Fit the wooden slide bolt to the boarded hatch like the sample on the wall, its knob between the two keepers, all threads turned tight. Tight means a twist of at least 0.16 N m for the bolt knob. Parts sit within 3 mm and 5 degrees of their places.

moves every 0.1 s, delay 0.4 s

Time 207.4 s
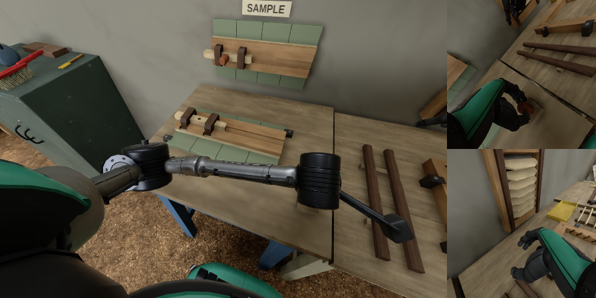C550 R632580338496576564600500506048t515515625i524578625m506578625r490540566l479539559e597585230 L549602297500600500431500427024t515473624i523435626m507434625r490459562l479460556e454578305 E522544

L499476501500499500500r500499497l500499498
L491471509500494500500
L481473518500488500500e495490508
L474482525500484500500r500499498l500499498e487492507
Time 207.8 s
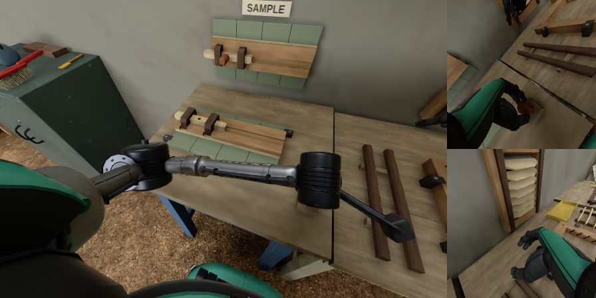C550 R632580338496576564600500507048t515515625i524578625m506578625r490540566l479539559e597585230 L549598297500600500431500427023t515473624i523435625m506434625r490460559l479460554e455577306 E522544

L471491528500481500500t502486496i499508498m500505498e483497504
L469496529500480500500t502484496m500506498r499499499e481499502
L469496530500481500500t502483495i499509497r499499499
L470496530500481501500
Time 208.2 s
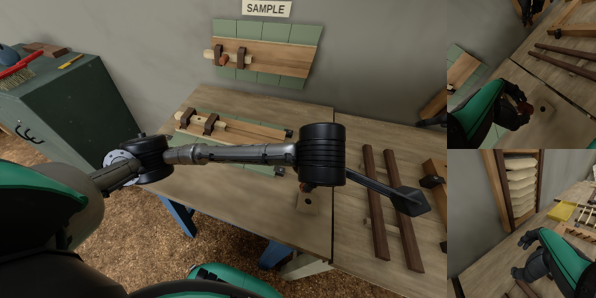C550 R632580338496576564600500507048t515515625i524578625m506578625r490540566l479539559e596585230 L542589303500600500443500418023t515473624i523435625m506434625r490459557l478459552e453574308 E522544

L470496529500481501500
L469496529500480501500t502484496m500507498
L469496529501480500500e480488506
L470496530501481500500e477476512
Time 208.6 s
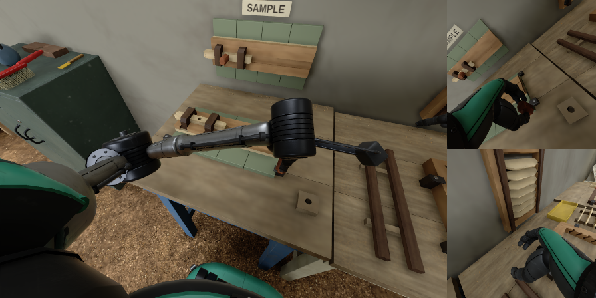C550 R632580338496576564600500507048t515515625i524578625m506578625r490540566l479539559e597585230 L529587316500600500469500405023t515472624i524435625m506434625r490457556l478458551e445574309 E522544

L470495530500481500500e476471512
L470495530500481500500e478472509
L470495529500481501500e480474507
L470495529500481501500e482477505
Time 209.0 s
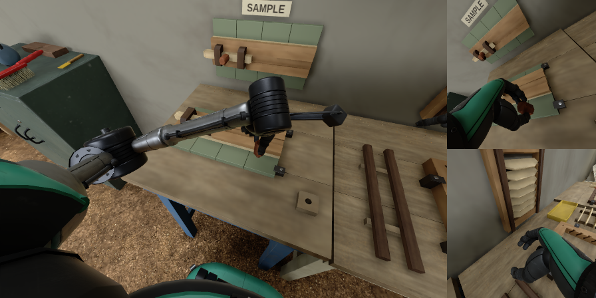C550 R632580338496576564600500507048t515515625i524578625m506578625r490540566l479539559e597585230 L515585330500600500500500400023t515473624i524435625m506434625r490457556l478458551e436568311 E522544

L470495530500481500500e483479503
L469496530500481500500e485480502
L469496529500480500500e487482501
L470495529501480500500e489483501
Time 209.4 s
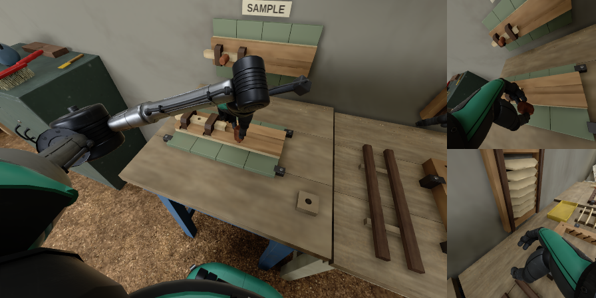C550 R632580338496576564600500507048t515515625i524578625m506578625r490540566l479539559e597585230 L502584343500600500529500404023t515473624i524435625m506434625r490457556l478458551e427558314 E522544

L470495529501481500500e491484501
L470496529500481501500e493485501
L470496529500481500500e496486501
L472498527500482500500e497491500
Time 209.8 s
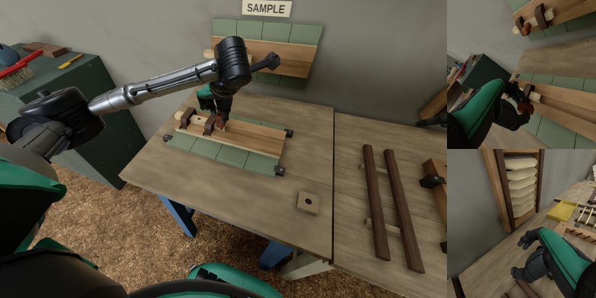C550 R632580338496576564600500507048t515515625i524578625m506578625r490540566l479539559e597585230 L490582354500600500552500415023t515473624i524435625m506434625r490457556l478458551e421550315 E522544

L475502523500485500500e499496500
L484509515501490501500e500501500
L493514507501495501500
L498511502
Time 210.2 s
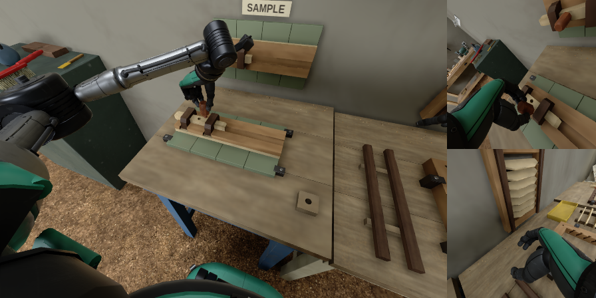C550 R632580338496576564600500506048t515515625i524578625m506578625r490540566l479539559e597585230 L478581366500600500574499432023t515473624i524435625m506434625r490457556l478458551e419544315 E522544

hold
hold
hold
hold
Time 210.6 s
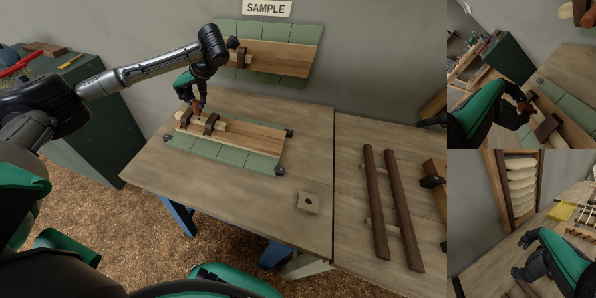C550 R632580338496576564600500507048t515515625i524578625m506578625r490540566l479539559e597585230 L473585370500600500580500440023t515473624i524435625m506434625r490457556l478458551e419545315 E522544

hold
L501501500
L501502500500500499500
L502503500
L501504500500500499500
L501504500500500499500
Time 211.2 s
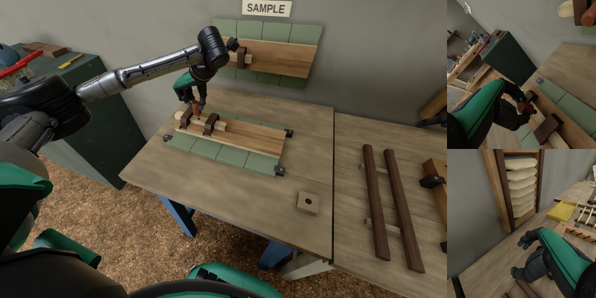C550 R632580338496576564600500507048t515515625i524578625m506578625r490540566l479539559e597585230 L473586370500600500580501440023t515473624i524435625m506434625r490457556l478458551e419545315 E522544

L501504500
L500503500
L500503500
L500504499
